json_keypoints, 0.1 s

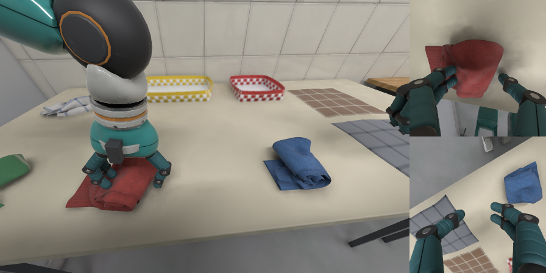R 368 -355 927, 0 -1 -100, 33 94 -1, 45, tips 0 -31 146, 12 30 147, -12 30 147. L 347 140 810, -1 23 -97, 4 -97 -23, 74, tips 0 46 146, 12 -45 147, -12 -45 147. Base. Head 0 40. Camera 193 0 1050, 77 0 -64, 0 -100 0
{"right": {"points": [367.8, -353.9, 1047.3, 356.8, -385.2, 927.5, 378.3, -324.1, 927.1], "thumb": [0.0, -31.5, 145.6], "index": [11.5, 30.4, 147.0], "middle": [-11.5, 30.4, 146.7]}, "left": {"points": [348.6, 112.8, 927.3, 348.9, 94.2, 799.8, 345.3, 185.4, 820.9], "thumb": [0.0, 45.7, 146.1], "index": [11.5, -45.0, 146.8], "middle": [-11.5, -45.0, 146.9]}, "base": [0.0, 0.0, 0.000], "head": [-0.002, 0.697]}

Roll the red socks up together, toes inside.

{"right": {"points": [367.8, -354.0, 1047.3, 356.7, -385.4, 927.5, 378.3, -324.0, 927.1], "thumb": [0.0, -31.6, 145.5], "index": [11.5, 30.5, 147.0], "middle": [-11.5, 30.5, 146.6]}, "left": {"points": [348.6, 110.8, 925.1, 349.0, 97.3, 797.3, 345.4, 186.4, 821.2], "thumb": [0.0, 44.5, 146.1], "index": [11.5, -43.6, 146.8], "middle": [-11.5, -43.6, 146.9]}, "base": [0.0, -0.1, 0.000], "head": [-0.003, 0.697]}
